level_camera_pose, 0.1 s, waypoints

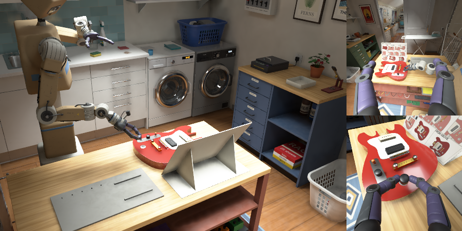R -162 867 1443, 79 61 0, 1 -1 -100, 16, tips 0 -16 146, 0 17 146. L -399 454 1741, 61 21 -76, -78 0 -62, 126, tips 0 75 146, 0 -74 147. Base. Camera 979, 1 46 89, 100 -3 0
R460717611579561500501499400016t500500500i500500500 L400614685561521424422500438126t500500500i500500500 B500500500

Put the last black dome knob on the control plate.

R460719623577562513517499401002t500511496i500481493 B500501500
